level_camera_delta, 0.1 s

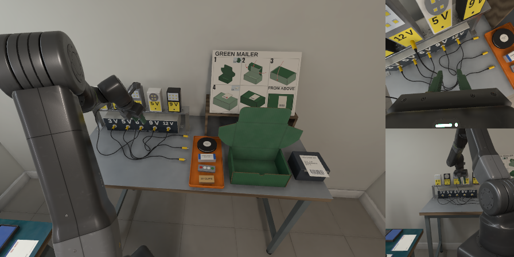R -243 507 693, 18 90 39, 91 0 -42, 34. Base. Head -47 39. Camera 696, 0 63 78, 100 0 0

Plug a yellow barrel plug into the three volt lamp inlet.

R536517487499527500500 B500500500
